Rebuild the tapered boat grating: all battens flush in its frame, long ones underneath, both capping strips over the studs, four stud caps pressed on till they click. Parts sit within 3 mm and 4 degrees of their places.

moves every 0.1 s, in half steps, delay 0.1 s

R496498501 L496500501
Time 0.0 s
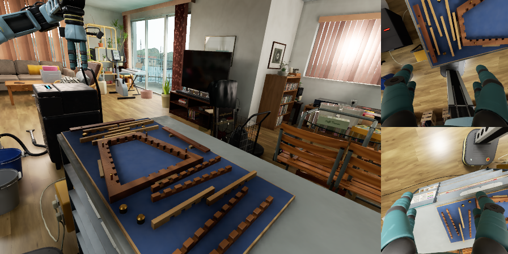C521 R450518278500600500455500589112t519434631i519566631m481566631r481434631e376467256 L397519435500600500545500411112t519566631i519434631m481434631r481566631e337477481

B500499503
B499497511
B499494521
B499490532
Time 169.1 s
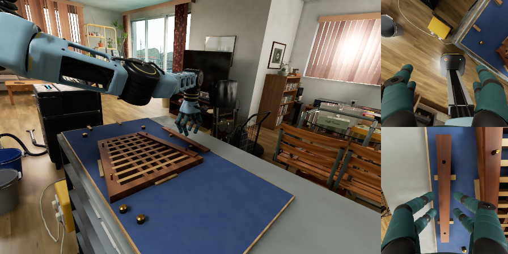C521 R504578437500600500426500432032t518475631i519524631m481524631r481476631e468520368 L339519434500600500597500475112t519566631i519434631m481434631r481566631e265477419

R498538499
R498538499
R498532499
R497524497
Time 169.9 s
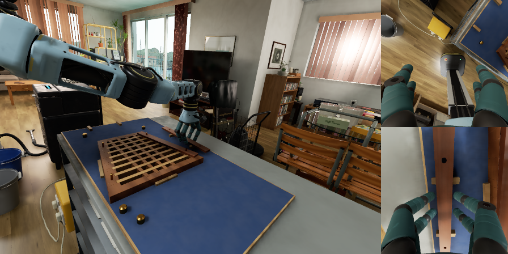C521 R504587437500600500426500432032t518475631i519524631m481524631r481476631e466523370 L339519434500600500597500475112t519566631i519434631m481434631r481566631e265477419

Rt500504500i500496500m500495500r500504500
hold
Rt500504500m500495500r500504500
Rt500504500i500496500m500498500r500504500
Rt501500500i500499500r500501500
Rt500507498i500489497m500487496r500511497
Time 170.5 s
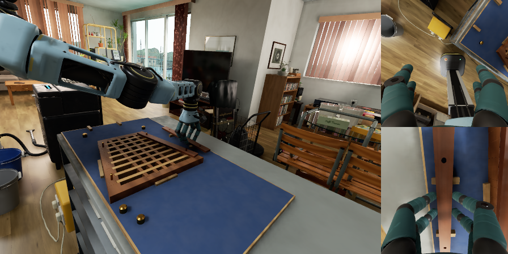C521 R504587437500600500426500432025t519480631i519520631m481520631r481480631e466523370 L339519434500600500597500475112t519566631i519434631m481434631r481566631e265477419

Rt500514495i500478491m500476490r500522491
Rt500518492i500472487m500471486r500528486
R498494499
R498486499t500517493i500474488r500527487
R498474499t500516494
R497460497
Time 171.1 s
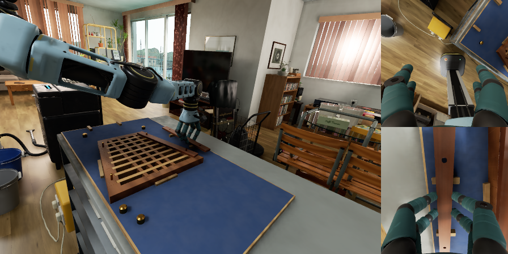C521 R504586437500600500426500432022t519481630i519519630m481519631r481481630e466523370 L339519434500600500597500475112t519566631i519434631m481434631r481566631e265477419

R497452497
R497448497
R497452497
R497462497
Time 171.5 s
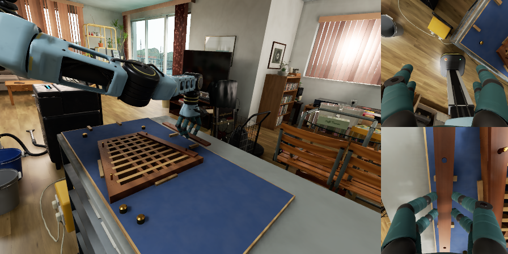C521 R504579437500600500426500432022t519481630i519519630m481519631r481481630e468520368 L339519434500600500597500475112t519566631i519434631m481434631r481566631e265477419

R497474497
hold
R498492499
hold
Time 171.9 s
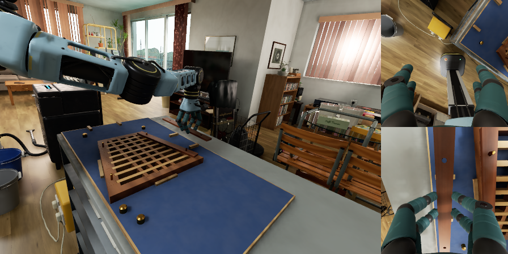C521 R504575437500600500426500432022t519481630i519519630m481519631r481481630e469519368 L339519434500600500597500475112t519566631i519434631m481434631r481566631e265477419

hold
hold
L498498499
R498500499e495498505 L498492499e502494501
Re494490508 L497482497e502484501
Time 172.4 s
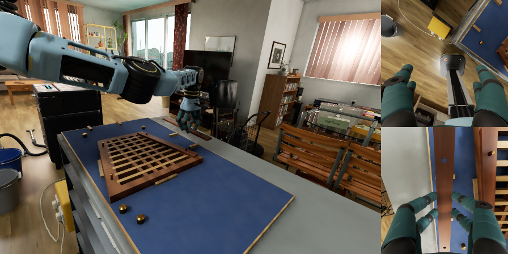C521 R504574437500600500426500432022t519481630i519519630m481519631r481481630e469519368 L339519434500600500597500475112t519566631i519434631m481434631r481566631e265477419

Re492482508 L497472497e502472501
Re490476509 L497464497e501464502
Re488470510 L498458499e502458501
Re487468512 L498454499e502454501
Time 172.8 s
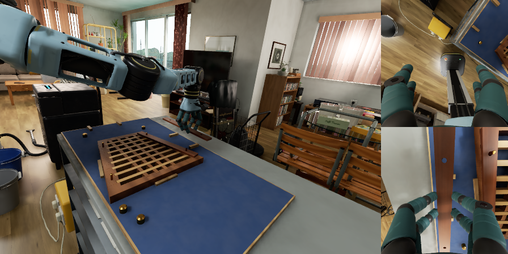C521 R504575437500600500426500432022t519481630i519519630m481519631r481481630e468517369 L339515434500600500597500475112t519566631i519434631m481434631r481566631e265473419

Re487466514 L498452499e502452501
R497498497e485466514 L498452499e502454501
Re485468514 L498456499e502458501
R497496497e487472514 L497462497e502464501
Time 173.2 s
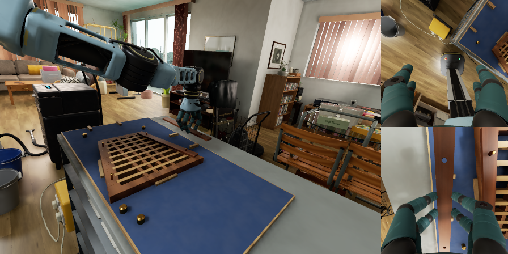C521 R504575437500600500426500432022t519481630i519519630m481519631r481481630e466510371 L339506434500600500597500475112t519566631i519434631m481434631r481566631e265463419

Re489478511 L497472497e502472501
L497482497
hold
L498496499
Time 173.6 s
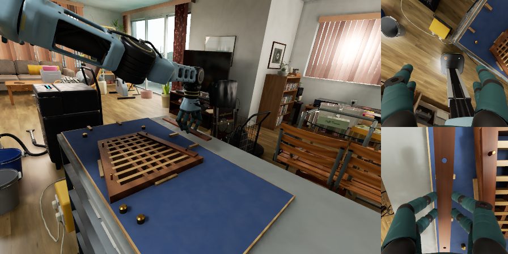C521 R504575437500600500426500432022t519481630i519519630m481519631r481481630e465507372 L339502434500600500597500475112t519566631i519434631m481434631r481566631e265460419

hold
hold
hold
R491498490
R480498481500502500500i501473487m501472486r501527487
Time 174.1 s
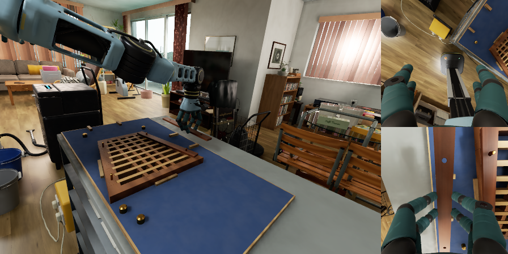C521 R504575437500600500426500432022t519481630i519519630m481519631r481481630e465508371 L339501434500600500597500475112t519566631i519434631m481434631r481566631e265460419

R460498459500504500500
R439496438500506500500
R419496419501508502500
R408498407501508502500
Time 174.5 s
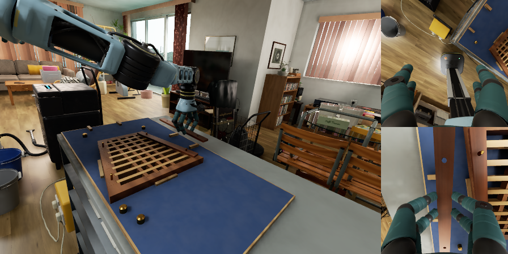C521 R498575430501600500425501434022t519481630i519519630m481519631r481481630e472510355 L339501435500600500597500475112t519566631i519434631m481434631r481566631e265460419

R403498402499508502500
R400498401499508502500
R401498403499508504500
R401498403499510504500
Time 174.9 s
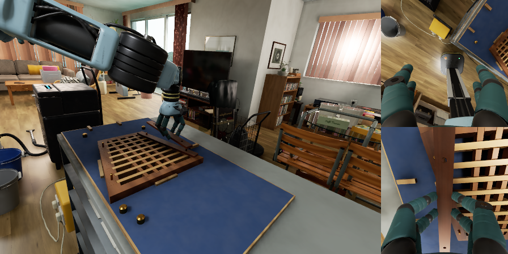C521 R485575416502600501422502437022t519481630i519519630m481519631r481481630e476507341 L339501434500600500597500475112t519566631i519434631m481434631r481566631e265460419

R401498403497510505500
R403498402497510503500
R403498402499508502500
R403498402499508502500
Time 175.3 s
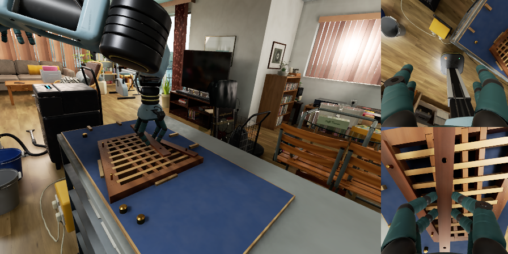C521 R467575399502600501418502442022t519481630i519519630m481519631r481481630e479492326 L339501434500600500597500475112t519566631i519434631m481434631r481566631e265460419

R403498402499508504500
R403498404499510504500
R414500414
R426502427499508502500
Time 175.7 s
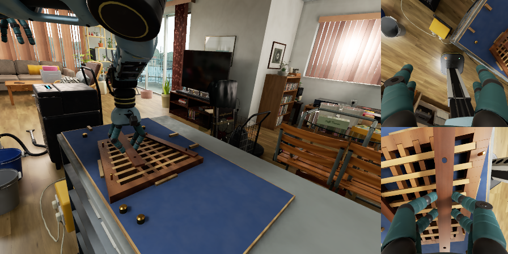C521 R453575385501600501416502446022t519481630i519519630m481519631r481481630e479483322 L339501434500600500597500475112t519566631i519434631m481434631r481566631e265460420

R451508451
R472514473
R489518489
R495516495
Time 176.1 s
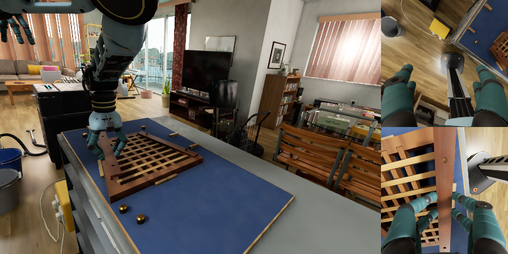C521 R443576375500600501414501449022t519481630i519519630m481519631r481481630e479480321 L339501434500600500597500475112t519566631i519434631m481434631r481566631e265460420

R497510497
hold
Rt499515495i501473487m501472486r501527487
hold
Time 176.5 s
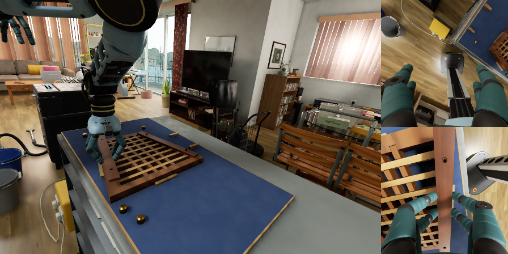C521 R443578375500600500414500449022t519481630i519519630m481519631r481481630e479481321 L339501434500600500597500475112t519566631i519434631m481434631r481566631e265460419

hold
hold
R500502500500502500500
R498506501500504500500
R498506499
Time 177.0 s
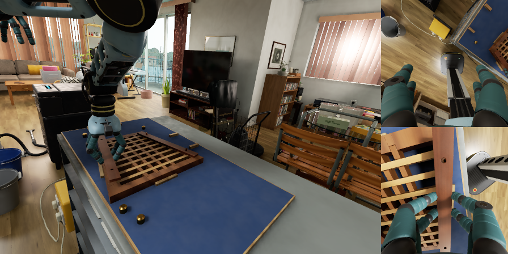C521 R443578375500600500414500449022t518481630i519519630m481519631r481481630e479482321 L339501434500600500597500475112t519566631i519434631m481434631r481566631e265460419

R498504499500504500500
R498504499
R498506499
R498508499
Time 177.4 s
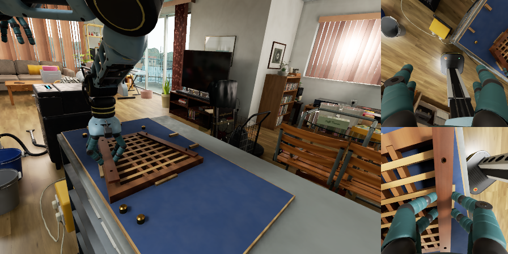C521 R443580375500600500413500451022t518481630i519519630m481519631r481481630e479483322 L339501434500600500597500475112t519566631i519434631m481434631r481566631e265460419

R498510499
R499510498
R499510498
R499510498
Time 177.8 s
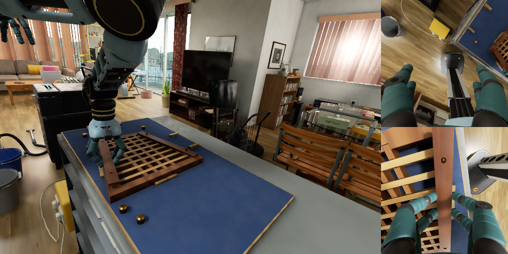C521 R443582375500600500413500451022t518481630i519519630m481519631r481481630e479485322 L339501434500600500597500475112t519566631i519434631m481434631r481566631e265460419

R498510499
R498510499
R497510497
hold
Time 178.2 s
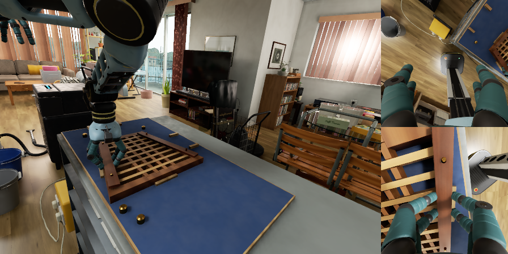C521 R443583375500600500413500451022t518481630i519519630m481519631r481481630e479486322 L339501434500600500597500475112t519566631i519434631m481434631r481566631e265460419

R499504498
hold
hold
Rt500512496i501479491m501478491r501521492
R499502498t500504499i500493498m500492498r500507498
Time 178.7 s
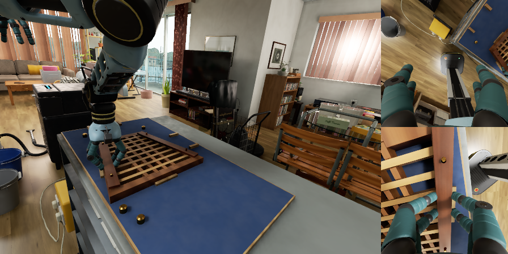C521 R443583375500600500413500451022t518481630i519519630m481519631r481481630e479486322 L339501434500600500597500475112t519566631i519434631m481434631r481566631e265460420

Rt500499500i500501500m500501500r500499500
Rt500497500i500502500m500502500r500497500
hold
hold
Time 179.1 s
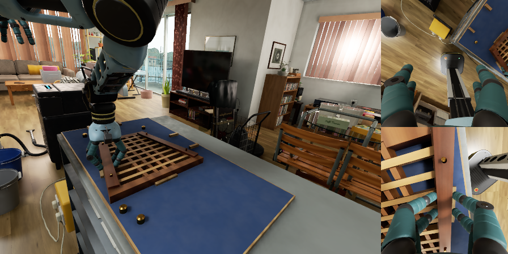C521 R443584375500600500413500451027t518479630i519522631m481522631r481479630e479486322 L339501434500600500597500475112t519566631i519434631m481434631r481566631e265460420

R499500498
R499498498
R499490498
R499480498t501498501i500501500r500498501
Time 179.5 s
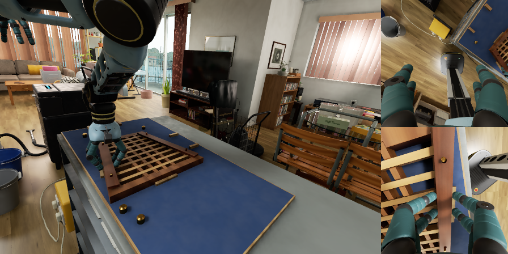C521 R443583375500600500413500451027t518478630i519522631m481522631r481479630e479486322 L339501434500600500597500475112t519566631i519434631m481434631r481566631e265460420

R499468496t501505499i500490497m500488496r500509498
R504460491500502500500t500513496i500479492m500478491r500520493
R520464476500508500500t500502500i500496500m500495499r500504500
R539472454500516500500t500497502i500507503m500508503r500494502
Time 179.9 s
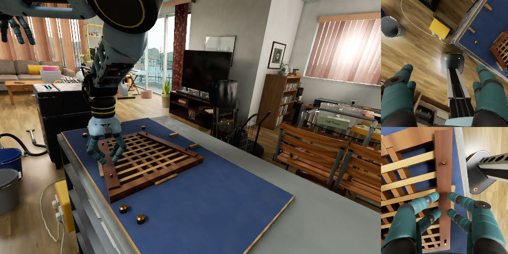C521 R444578374500600500413500452008t519485628i519510627m481509627r481489627e479482321 L339501434500600500597500475112t519566631i519434631m481434631r481566631e265460420

R561482429500526500500t500494503r500489504
R577490410500532500500e464386468
R587494401500538500500
R592498396500540500500
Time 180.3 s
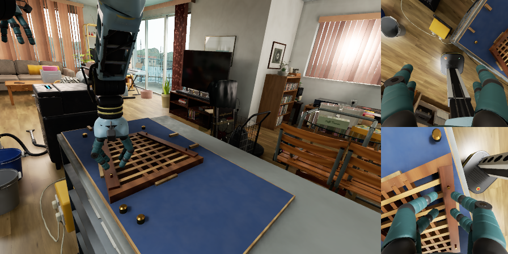C521 R456576361500600500405500468024t519480631i519520631m481520631r481480631e473460316 L339501434500600500597500475112t519566631i519434631m481434631r481566631e265460420

R593498393500540500500
R594498395498538499500
R589498401498536499500
R579498412499532498500
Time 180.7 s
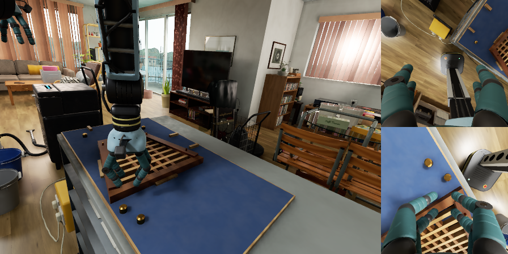C521 R470576345499600500401499487024t519480631i519520631m481520631r481480631e469452314 L339501434500600500597500475112t519566631i519434631m481434631r481566631e265460420

R557500436499524498500
R534502459499514498500
hold
hold
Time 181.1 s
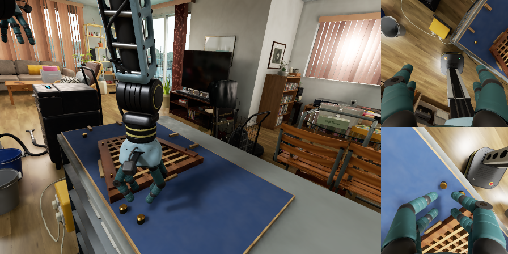C521 R479576335500600500400500500024t519480631i519520631m481520631r481480631e467449314 L339501434500600500597500475112t519566631i519434631m481434631r481566631e265460420

hold
hold
hold
R498506499
R498516499
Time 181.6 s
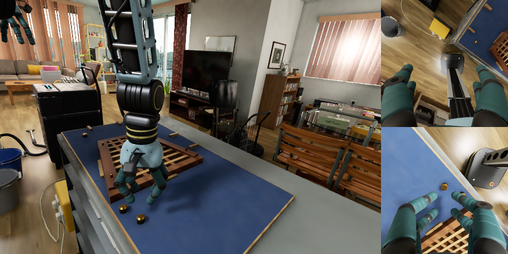C521 R480576335500600500400500501024t519480631i519520631m481520631r481480631e467449314 L339501434500600500597500475112t519566631i519434631m481434631r481566631e265460420

R499528498
R499538498
R498546499
R498548499
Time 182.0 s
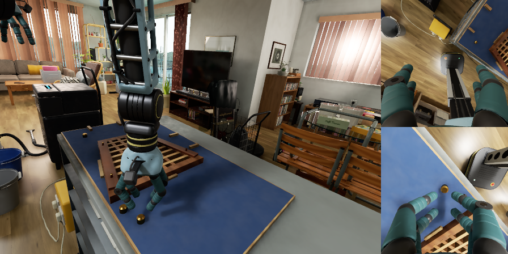C521 R480581335500600500400500501024t519480631i519520631m481520631r481480631e469452315 L339501434500600500597500475112t519566631i519434631m481434631r481566631e265460420

R498540499
R498530499
R498516499
hold
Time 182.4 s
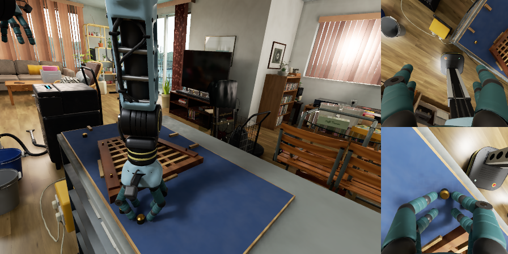C521 R480588335500600500400500501024t519480631i519520631m481520631r481480631e473459316 L339501434500600500597500475112t519566631i519434631m481434631r481566631e265460420

hold
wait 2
Rt500505500i500495500m500495500r500505500
hold
Rt500505500i500495500m500495500r500505500
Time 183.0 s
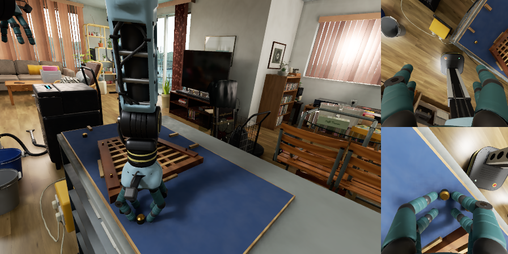C521 R480589335500600500400500501022t519481631i519520631m481519631r481480631e473460315 L339501434500600500597500475112t519566631i519434631m481434631r481566631e265460420

Rt500505500i500495500m500495500r500505500
Rt500501500i500499500m500495500r500505500
Rt500503498i500495498m500496498r500504498
Rt500507497i500489495m500492496r500508496
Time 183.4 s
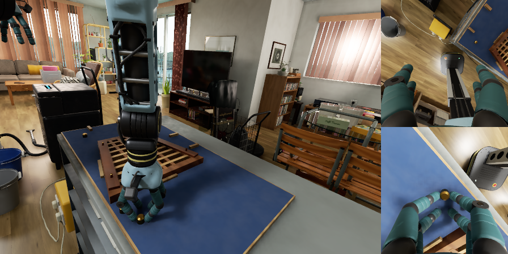C521 R480589335500600500400500501014t519485632i519516632m481513631r481487631e473460315 L339501434500600500597500475112t519566631i519434631m481434631r481566631e265460420

Rt500510496i500484493m500488494r500512494
R498494499i500486494m500491496r500509496
R498486499i500486494m500493497r500507497
R498470499r500506498
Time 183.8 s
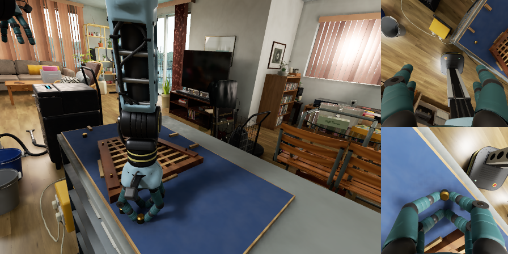C521 R480588335500600500400500501012t519486631i519514630m481506628r481494628e473459315 L339501434500600500597500475112t519566631i519434631m481434631r481566631e265460420

R498456499
R489446507500504500500
R473442524500508500500
R453448546500514500500
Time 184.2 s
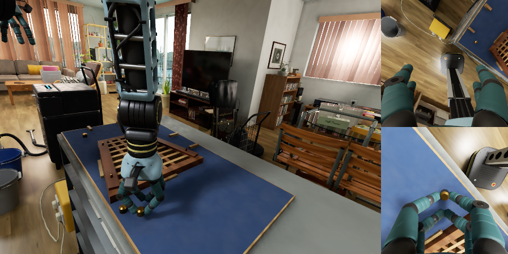C521 R479582335500600500400500501012t519486631i519514630m481506628r481494628e470454315 L339501434500600500597500475112t519566631i519434631m481434631r481566631e265460420

R432460571500520500500
R418474587500524500500
R410486595500526500500
R412494595502524499500
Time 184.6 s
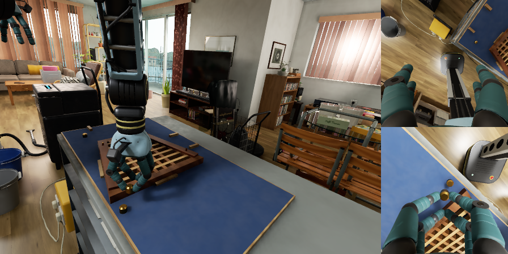C521 R468575347500600499401500513012t519486631i519514630m481506628r481494628e469452314 L339501434500600500597500475112t519566631i519434631m481434631r481566631e265459420

R420498586502522499500
R437502565502518501500
R459510540502512501500
R478514518
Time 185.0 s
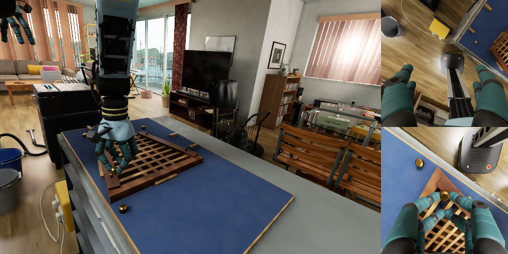C521 R456575360500600499403501524012t519486631i519514630m481506628r481494628e473461315 L339501434500600500597500475112t519566631i519434631m481434631r481566631e265459420

R491516507
R496512501
hold
hold
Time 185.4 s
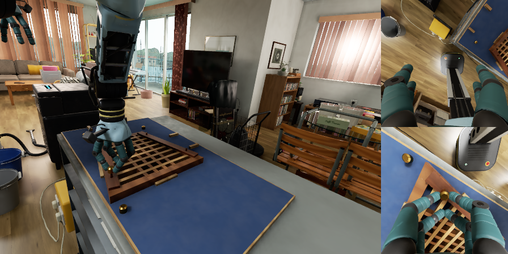C521 R454577363500600500404500527012t519486631i519514630m481506628r481494628e475465316 L339501434500600500597500475112t519566631i519434631m481434631r481566631e265459420

hold
hold
R499500498499500498500
R499502498498500499500
hold
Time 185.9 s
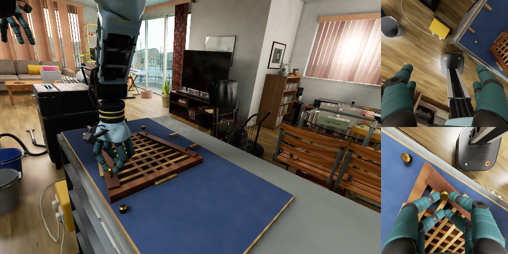C521 R454578363500600500404500527012t519486631i519514630m481506628r481494628e475466316 L339501434500600500597500475112t519566631i519434631m481434631r481566631e265460420

R498504499498500499500
R498506499
R498510499
R498510499
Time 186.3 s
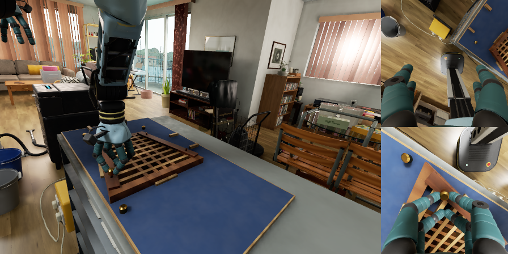C521 R454579363501600499404501527012t519486631i519514630m481506628r481494628e476467316 L339501434500600500597500475112t519566631i519434631m481434631r481566631e265460420

R498512499
R498510499
hold
hold
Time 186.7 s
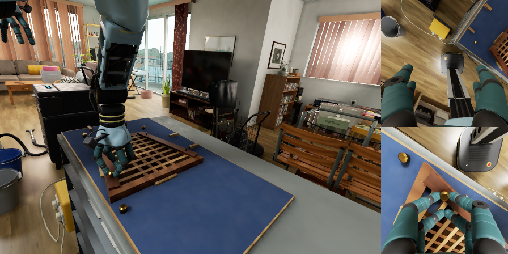C521 R454581363501600499404501527012t519486631i519514630m481506628r481494628e476470317 L339501434500600500597500475112t519566631i519434631m481434631r481566631e265460420

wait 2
R499498498t500505499i500493498m500497499r500503499
R499496498t500501500i500501500m500499500r500499500
Rt500498500i500502500m500502500r500498500
Rt500496500i500504500m500504500r500496500
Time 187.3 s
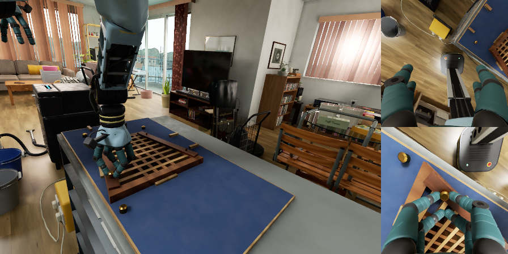C521 R454581363501600499404501527014t519486631i519516631m481507628r481493629e476469317 L339501434500600500597500475112t519566631i519434631m481434631r481566631e265460420

Rt500496500m500504500
R498496499r500497500
R498490499m500506501r500494501
R498482499502500501500t500499500m500507502r500493502
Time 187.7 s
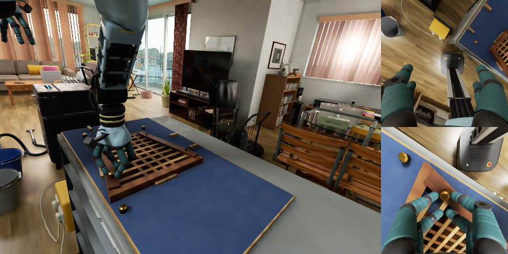C521 R454580363501600499404501527021t519482631i519519631m481511628r481489628e476469317 L339501434500600500597500475112t519566631i519434631m481434631r481566631e265460420

R499478498m500507502r500493502
R503476495m500505502
R513480494r500497501
R521486492m500502501
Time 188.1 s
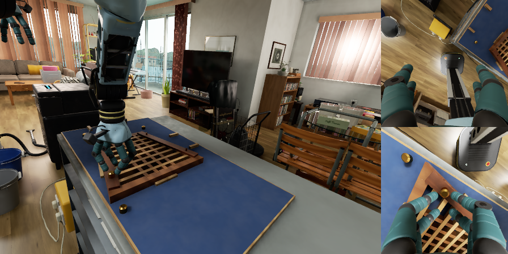C521 R454577363500600500404500527022t519481631i519519631m481517630r481483630e475466316 L339501434500600500597500475112t519566631i519434631m481434631r481566631e265460420

R523494492
R521502492
R511506495m500501500
R505510496
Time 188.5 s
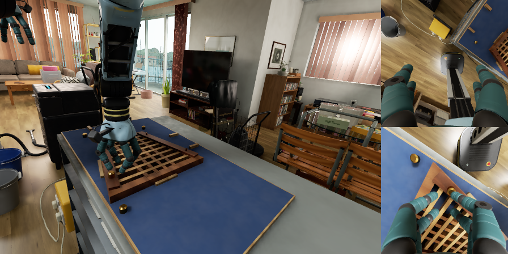C521 R458576361500600500404500527022t519481631i519519631m481519631r481481631e474462315 L339501434500600500597500475112t519566631i519434631m481434631r481566631e265460420

R499510498r500499500
R499512498
R499512498i500501501
R501514496
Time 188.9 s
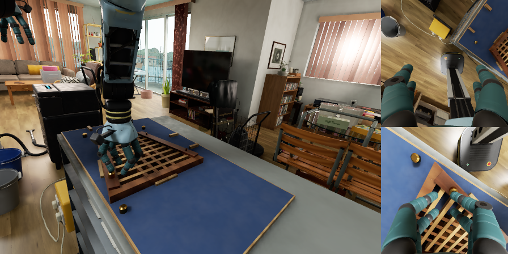C521 R458577361500600499404500527021t519481631i519518630m481519631r481481631e474464315 L339501434500600500597500475112t519566631i519434631m481434631r481566631e265459420

R501512498
Ri500503502
Ri500504503
Ri500505504
Ri500506504
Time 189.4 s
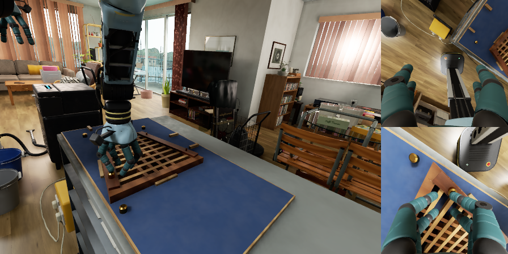C521 R458578362499600499404499527019t519481631i519516629m481519631r481480631e474464316 L338501434500600500597500475112t519566631i519434631m481434631r481566631e265460420

Ri500507504
R505506496
R505498496i500508504
R503490495i500508504
R501484498i500508504
R498482494501502498500t500499500i500507502m500501500r500499500
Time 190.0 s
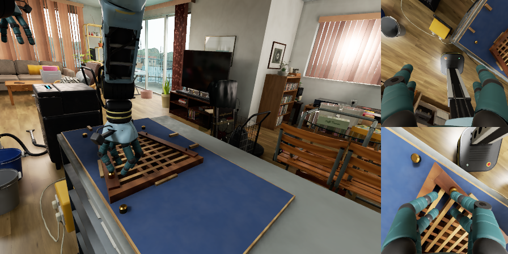C521 R459577361499600499404500527024t519481631i519521632m481519631r481480631e474462315 L339501434500600500597500475112t519566631i519434631m481434631r481566631e265460420

R502484491501506498500i500500499
R508490477502514499500t500499500i500497498
R518494462500526500500i500496498
R529496446500538500500
